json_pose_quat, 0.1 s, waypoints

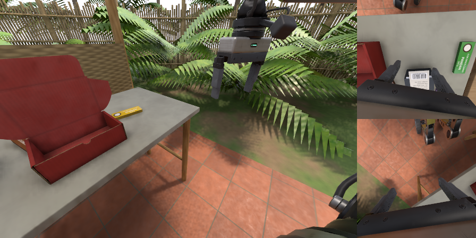R 354 -304 1003, 0 0 -100, 0 100 0, 110. L 411 382 920, 0 0 -100, -21 98 0, 80. Base. Head -24 33. Camera 122 -36 1117, 76 -34 -55, -41 -91 0
{"right": {"position": [0.354, -0.304, 1.003], "rotation": [0.001, 0.000, -1.000, 0.000], "gripper": 0.110}, "left": {"position": [0.411, 0.382, 0.920], "rotation": [0.001, 0.106, -0.994, 0.000], "gripper": 0.080}, "base": [0.000, 0.000, 0.000], "head": [-0.418, 0.580]}

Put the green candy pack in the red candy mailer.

{"right": {"position": [0.354, -0.303, 1.003], "rotation": [0.000, 0.000, -1.000, 0.000]}, "left": {"position": [0.409, 0.383, 0.921], "rotation": [-0.001, 0.106, -0.994, 0.000]}, "base": [0.059, 0.004, 0.131]}
